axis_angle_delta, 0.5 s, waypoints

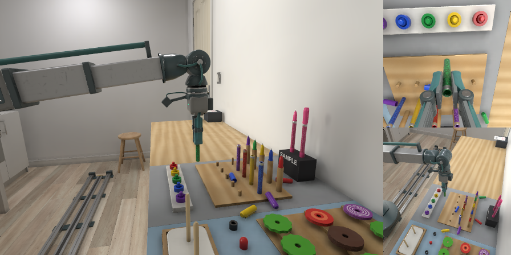R 816 40 957, 0 0 -100, -2 100 0, 11. Base. Camera 701 -599 1141, 14 96 -22, 99 -15 -2

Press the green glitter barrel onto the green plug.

position: -7.2 -3.6 -1.3; rotation: -0.54 0.83 0.11 0.2; gripper: 0.0
